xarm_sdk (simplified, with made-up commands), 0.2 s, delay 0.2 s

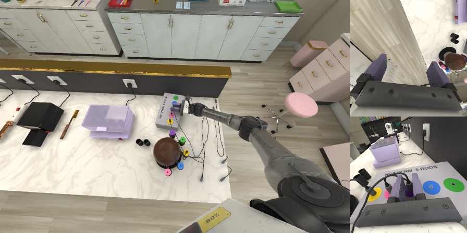R 595 -204 115, 60 79 -11, 80 -61 0, 20. L 300 470 480, 0 0 -100, 42 -91 0, 94. Base. Head -26 64. Camera 216 -27 821, 40 -19 -90, -44 -90 0
right.set_servo_cartesian([595.4, -204.3, 114.8, -179.5, -83.8, 52.3])
right.set_gripper_position(178)
left.set_servo_cartesian([299.8, 470.3, 480.0, 179.9, -0.2, 25.1])
left.set_gripper_position(850)
base.move(0.0, 0.0, 0.0)
head.move(-25.9, 63.9)

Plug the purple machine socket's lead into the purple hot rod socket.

right.set_servo_cartesian([571.9, -236.8, 124.6, -197.4, -81.0, 72.4])
left.set_servo_cartesian([299.7, 470.1, 479.7, 179.9, -0.2, 25.1])
base.move(-0.1, -0.1, 0.0)
